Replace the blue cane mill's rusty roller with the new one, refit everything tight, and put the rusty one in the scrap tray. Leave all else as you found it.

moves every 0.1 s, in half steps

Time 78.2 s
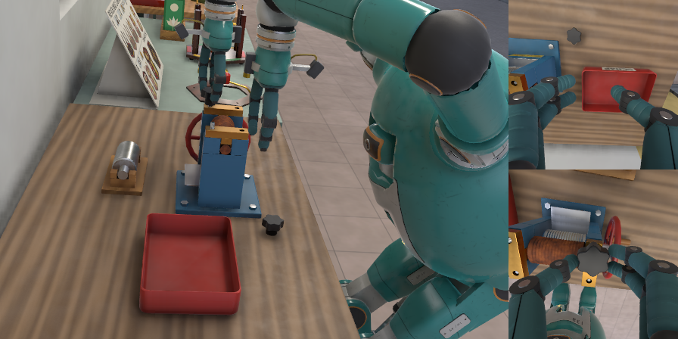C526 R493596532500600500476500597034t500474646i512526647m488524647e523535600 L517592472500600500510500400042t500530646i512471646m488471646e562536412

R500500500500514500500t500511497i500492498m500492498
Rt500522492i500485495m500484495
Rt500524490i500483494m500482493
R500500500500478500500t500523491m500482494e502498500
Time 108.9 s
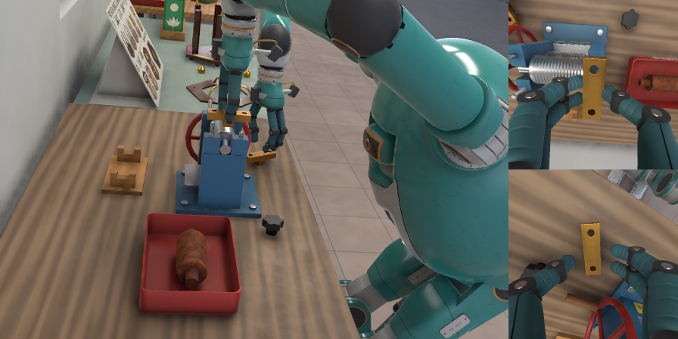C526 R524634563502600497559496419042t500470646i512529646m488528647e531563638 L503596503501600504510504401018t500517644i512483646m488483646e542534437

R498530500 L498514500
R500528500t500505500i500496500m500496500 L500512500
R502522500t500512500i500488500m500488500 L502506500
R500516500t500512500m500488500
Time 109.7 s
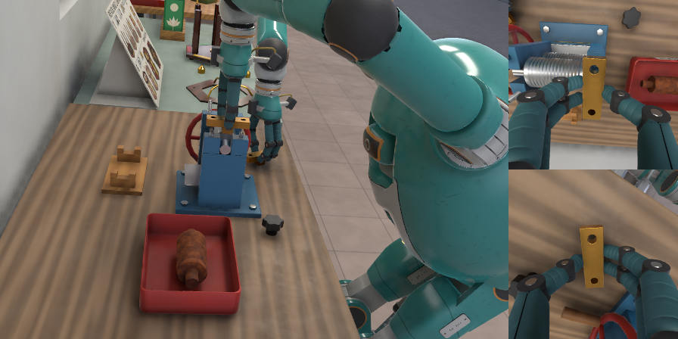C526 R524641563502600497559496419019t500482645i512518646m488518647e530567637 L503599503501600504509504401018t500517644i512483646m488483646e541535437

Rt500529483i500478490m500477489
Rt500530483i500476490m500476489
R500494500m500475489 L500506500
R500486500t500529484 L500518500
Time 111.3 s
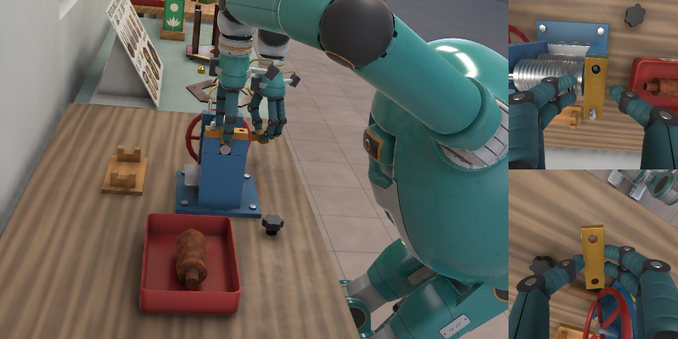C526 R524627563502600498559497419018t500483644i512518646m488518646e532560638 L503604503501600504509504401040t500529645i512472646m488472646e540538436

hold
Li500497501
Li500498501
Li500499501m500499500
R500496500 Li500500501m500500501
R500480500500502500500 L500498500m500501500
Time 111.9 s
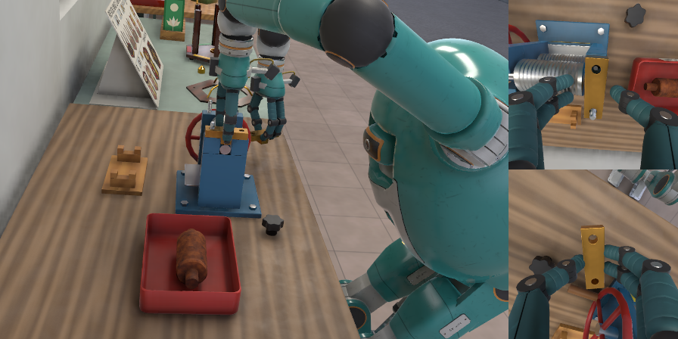C526 R524627563502600498559497419018t500483644i512518646m488518646e532560638 L503604503501600505509505401044t500529645i512469647m488468647e540538436

R498458500498506500500 L502490500i500501501m500502500
R495426495498514500500 L502476500i500502500m500503500
R493400488500520500500 L506464501500502502500t500505500i500498499m500498500
R485386478500526500500e499452477 L521460507498512501500i500498499m500498500
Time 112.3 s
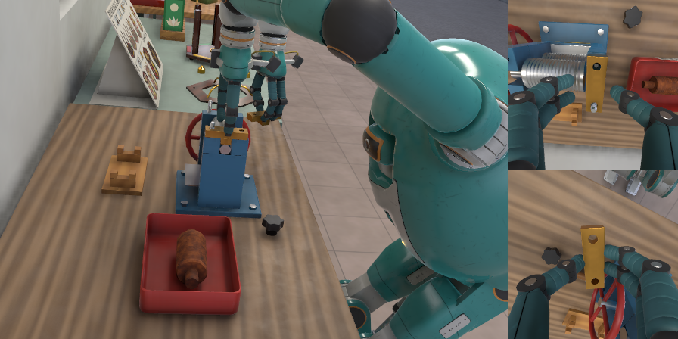C526 R523612562502600497551496414018t500483644i512518646m488518646e533555637 L503599503500600504509504400043t500530645i512470647m488470647e541536437

R475386467500532500500e491450463 L543466510498524500500
R462396452498536500500e480454446 L565494502498542501500t500501500
R452412437498536500500e470460429 L579528486498560501500
R439440419500532500500e461470414 L577558470498578501500
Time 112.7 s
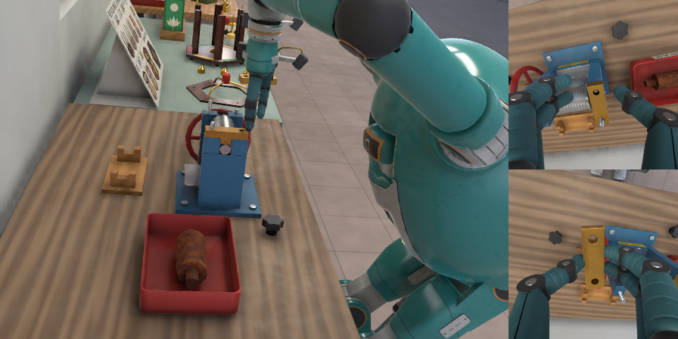C526 R515590552501600495527495404018t500483644i512518646m488518646e529545626 L516598503500600502478502402049t500533645i512468646m488468647e544534433

R431470411500526500500e459482408 L568578457498586501500
R434508418498518500500e461502416 L553592451498580500500
R446534433498512501500e469512435 L537596451496568499500
R468544461e480516464 L521596458496550499500
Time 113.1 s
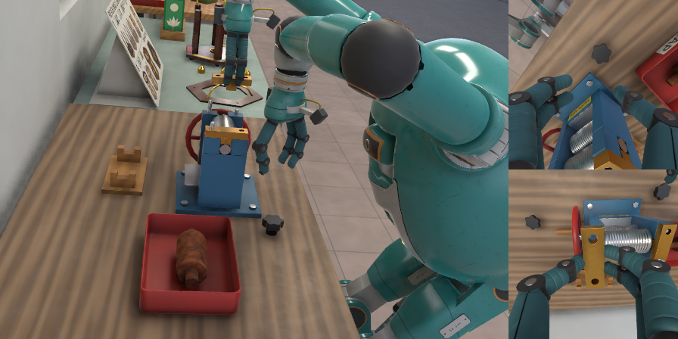C526 R502588536502600495513495401018t500483644i512518646m488518646e521544608 L527614494499600501431500427049t500533645i512468646m488468647e546544421

R489540487500502502500e490516491 L510590466498534500500
R498524500e496510501 L505570481500516500500
L501544494500504500500
L499520498
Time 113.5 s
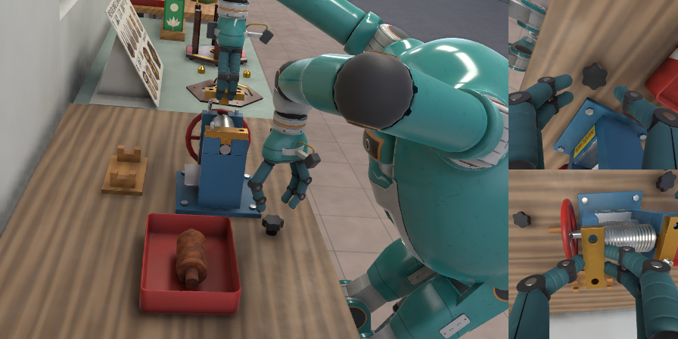C526 R499595533501600495511495401018t500483644i512518646m488518646e519546607 L529631488500600500417500444049t500533645i512468646m488468647e545552418

L500506500500500500500
L500500500
Rt500528485i500475489m500474488
R500500500 L500502500
R500504500498500500500 L501512496500502500500
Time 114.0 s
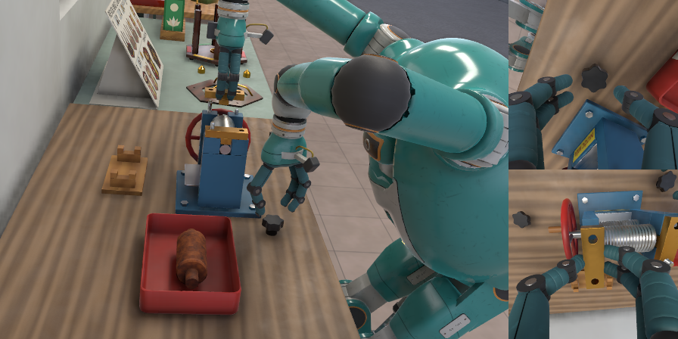C526 R499596533500600494511494401018t500483645i512518646m488518646e519546607 L529634488500600500417500444049t500533645i512468646m488468647e545552418

R501510502496502499500 L502522492
R501512502496502499500 L501528494
R502512500 L500530498t500496500i500504500m500505500
R500508500 L500522500t500488500i500512500m500512500
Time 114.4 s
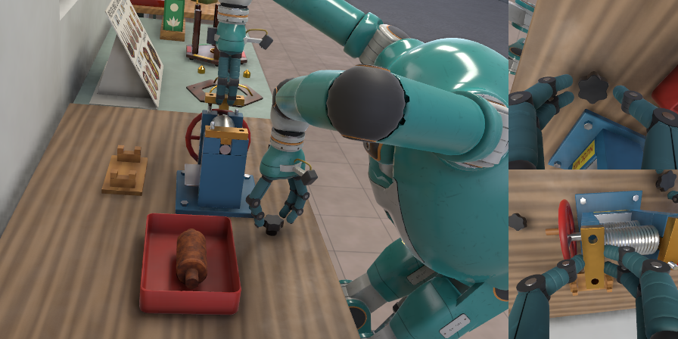C526 R500598533501600492510492401018t500483645i512518646m488518646e519548609 L530639487500600500417500445047t500533645i512468646m488469647e544555418

R500502500 L500514500i500512500
Lt500492498i500506499m500506498
L500504500t500483494i500512496m500514495
Lt500472487i500521492m500522491
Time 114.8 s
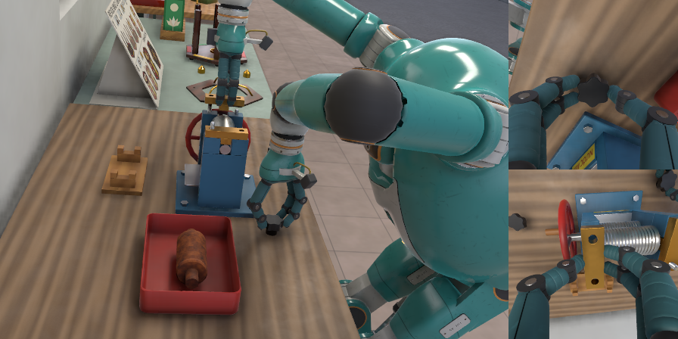C526 R500599533501600492510492401018t500483645i512518646m488518646e519548609 L529641487500600500417500445031t500524645i512476646m488476646e543557418

Lt500470486i500523492m500524491
R500500500 L500500500t500469486i500524492m500525491
R500512500 L500492500i500524491
R500524500 L500482500t500470486e506484501
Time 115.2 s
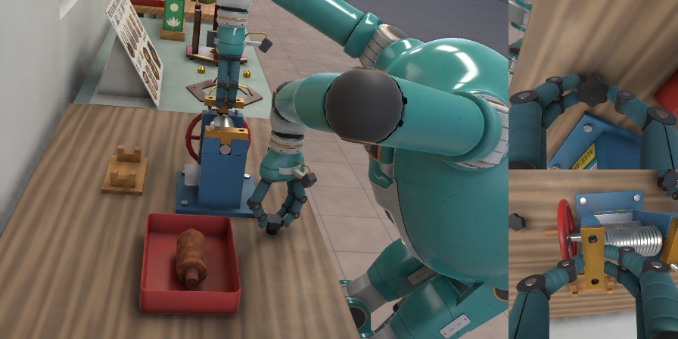C526 R500601533501600493510492401018t500483645i512518646m488518646e519548609 L530640487500600500417500445030t500523644i512476646m488476646e543556418

R500524500 L500464500e513472497
R500518500t500522490i500481492m500480492 L502448500
R500510500t500508497i500493498m500493498 L502446500
Rt500499500i500501500m500501500 L500454500
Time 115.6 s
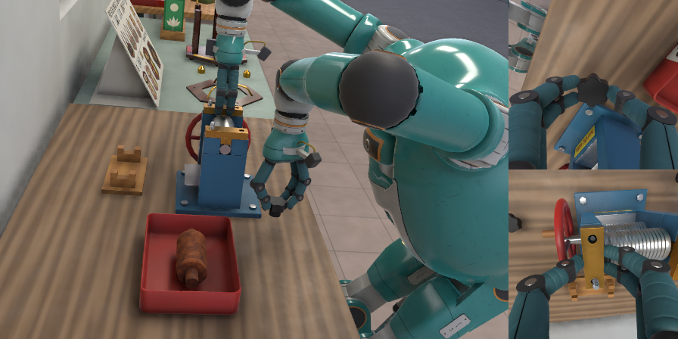C526 R500604533501600492510492401019t500482645i512518646m488518646e518550609 L530629487499600500417500445030t500523644i512476646m488476646e546551417

R500502500t500498500i500502500m500502500 L500472500500500498500
Rt500498500i500503500m500503500
Rt500497500i500504500m500504500
Rt500491500i500510500m500510500
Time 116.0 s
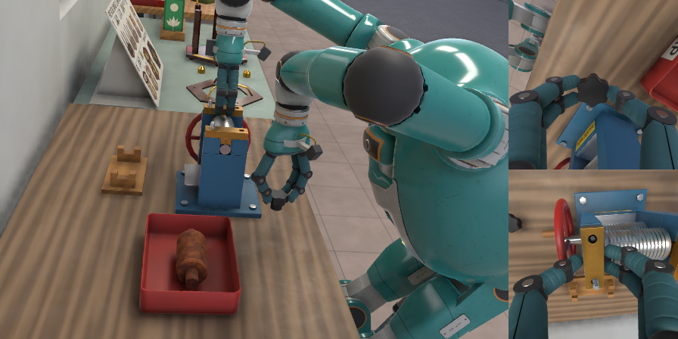C526 R500604533501600492510492401026t500478645i512521646m488521646e518551609 L530627487500600500417500445030t500523644i512476646m488476646e547549417

Ri500511500m500511500
Ri500510500m500510500
Ri500504500
R500498500i500499500m500499500 L500494500500498500500
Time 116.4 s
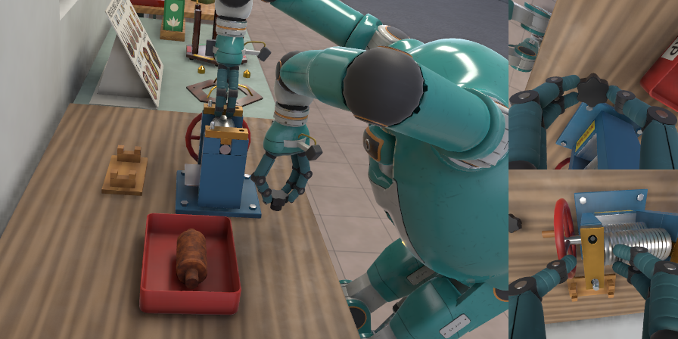C526 R500604533501600492510492401043t500471645i512531646m488532646e518551609 L530627487500600500417500445030t500523644i512476646m488476646e547549417

R500492500 L498478500500490500500
R500482500i500497500m500497500 L496456501500476500500
R501470502500498500500 L491428504500458500500
R501462515500496500500t500495500i500503500m500503500e510480509 L482406508500440500500e518454513
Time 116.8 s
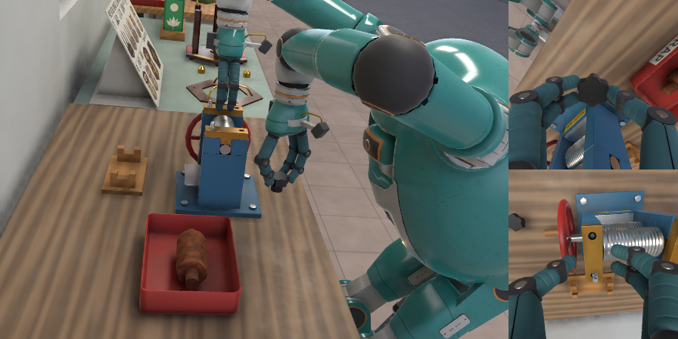C526 R500599533501600492511492401041t500471645i512528646m488529646e519549609 L528615488500600500432500426030t500523644i512476646m488476646e550545417

R502462544501488502500e521482534 L468394515500420500500e513444524
R504474575501476502500e527494560 L453394524500404502500e504446536
R506500602503462503500e533512582 L437406530500398500500e492452550
R507526615505450503500e541524592 L424420535500402500500
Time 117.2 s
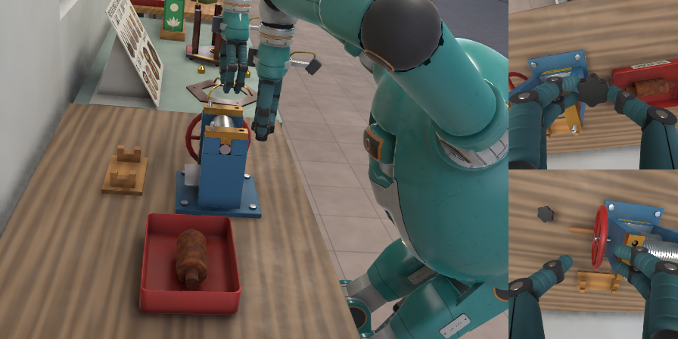C526 R501596551500600494533495406049t500466645i512532646m488532646e524548621 L516593493500600500497500400030t500523644i512476646m488476646e551534424

R506548611505438503500e543532587 L410436538500414500500
R505568598505434503500e541538576 L408458539500430502500
R505588581506440501500e535538560 L422490534500450502500e474482572
R503602563506450501500 L440516525500468502500e487480561
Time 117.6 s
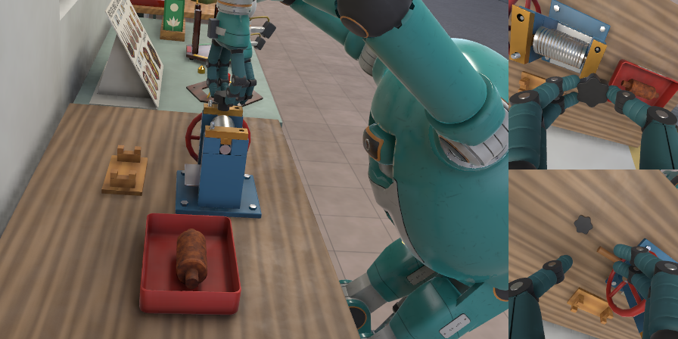C526 R502610570501600498568498427049t500466645i512532646m488532646e534556638 L500586501501600500541500409030t500523644i512476646m488476646e545528440

R503604540504462501500 L468528513e496486534
R501596521504476501500 L489528503500496502500e499494512
R500572508502488500500 L499518498e500498500
R500544502 Le500500498
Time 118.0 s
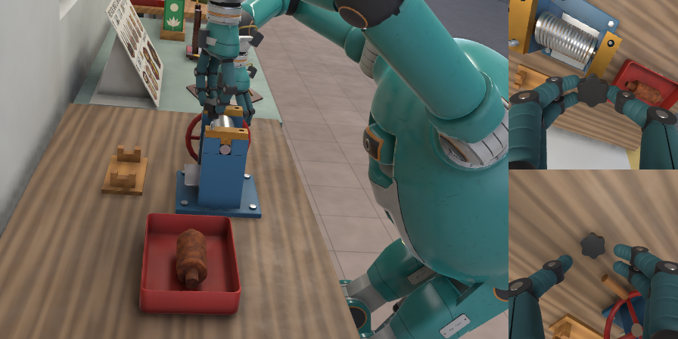C526 R503631576501600500582500442049t500466645i512532646m488532646e535563642 L496592502500600499547500412030t500523644i512476646m488476646e544527445

R500520500
hold
R500498500
hold
hold
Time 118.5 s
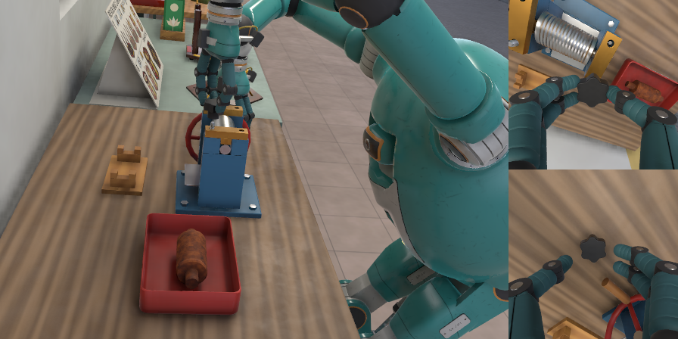C526 R503633576500600500582500442049t500466645i512532646m488532646e535564642 L496592502500600500547500412030t500523644i512476646m488476646e544527445

R500512500500498500500 L500506500
R502526500500496502500 L500512500
R501532502 L500516500e501498502
R500530502500498500500t500504500i500497500m500496500 L500516500e501496502
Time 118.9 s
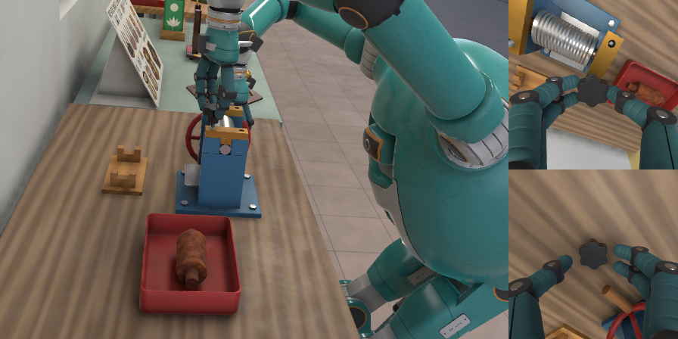C526 R503638576500600500583500444049t500466645i512532646m488532646e535565642 L496594502500600500547500412030t500523644i512476646m488476646e544527445

R500526500t500511500i500489500m500488500 L500512500e500500500
R500516498t500511500 L500510500
R500508500t500503500i500498500m500498500
R500502500t500513496i500492498m500491497
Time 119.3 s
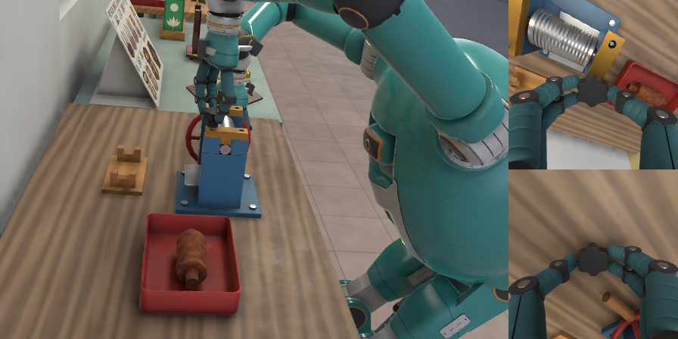C526 R503641576500600500583500444034t500474646i512525646m488524647e534567642 L496596502500600500547500412030t500523644i512477646m488477646e544527445

Rt500525490i500482494m500482493
Rt500531485i500476491m500476490
Rt500529486m500476491 L500502502500508500500
R500494500t500530486i500475491m500475491 L500502500500550498500
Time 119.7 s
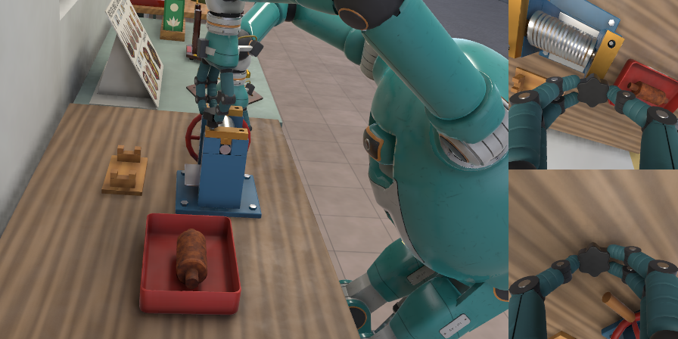C526 R503641576500600500583500444030t500477644i512524646m488523646e534567642 L496596502500600500540500408030t500523644i512477646m488477646e544527445

R500484500 L500502500500594498500
R500466500500498500500 L500502500500614500500e488520489
R500450500500492500500 L500502500500620500500
R503422495500480500500 L498502500498620500500
